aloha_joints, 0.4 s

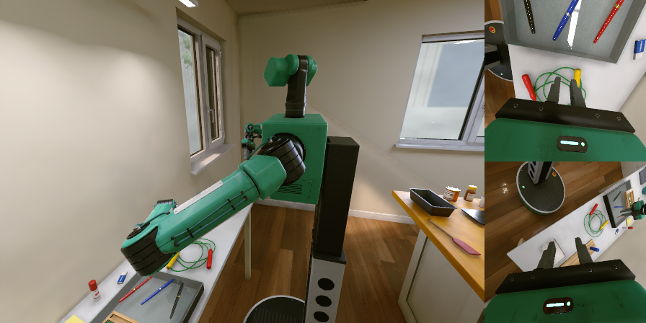R joints 107 102 -111 122 -64 80 -146, 355 -422 1204, -6 53 -85, 30 82 49, 40. L joints 60 39 -88 97 -116 76 150, 545 187 952, 0 0 -100, 100 0 0, 20. Torso joints 863. Base. Camera 20 804 1606, 28 -91 -31, -96 -29 -1
[1.041, 0.687, -1.539, 1.687, -2.026, 1.319, 2.625, 0.18, 1.866, 1.775, -1.943, 2.129, -1.116, 1.404, -2.545, 0.37, 0.863, 0.000, 0.000, 0.000]

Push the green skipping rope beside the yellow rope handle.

[1.012, 0.671, -1.545, 1.633, -2.044, 1.283, 2.602, 0.18, 1.866, 1.775, -1.943, 2.129, -1.116, 1.404, -2.544, 0.37, 0.863, 0.000, 0.000, 0.000]
